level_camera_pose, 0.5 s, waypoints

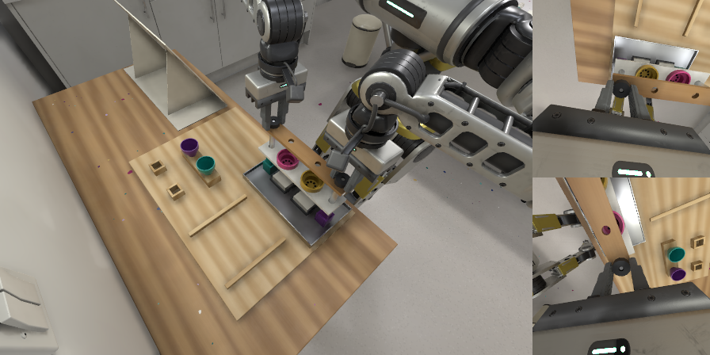R 28 398 421, 0 100 0, -85 0 -53, 29. L 157 397 269, 0 100 0, -58 0 81, 27. Base. Camera 1398, 2 83 56, 100 -3 0
R507599355500600500415500447029 L539599317500600500442500581027 B500500500

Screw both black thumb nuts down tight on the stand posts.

R507599355500600500461500408040 L539599317500600500442500582023
